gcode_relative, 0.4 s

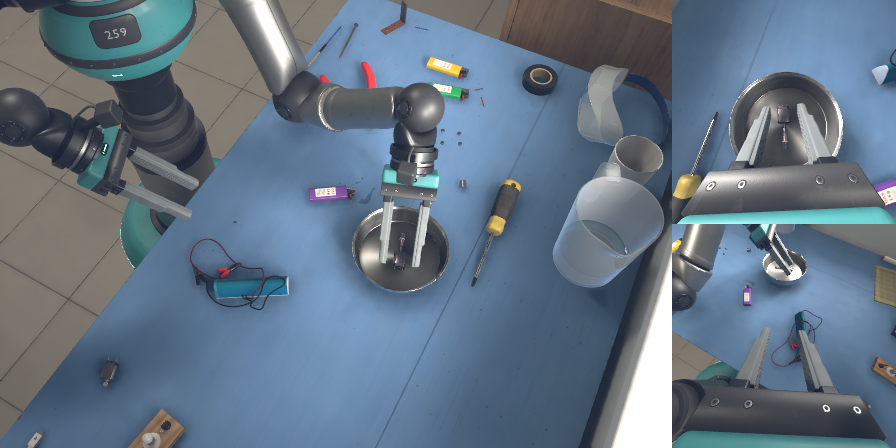R 330 41 161, 26 69 -68, 94 -35 0, 40. L 443 327 35, 59 -27 -76, -42 -91 0, 38. Camera 844 114 885, -49 14 -86, 28 96 -1

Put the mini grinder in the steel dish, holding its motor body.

T2 G91 G1 X-9.0 Y10.5 Z59.5
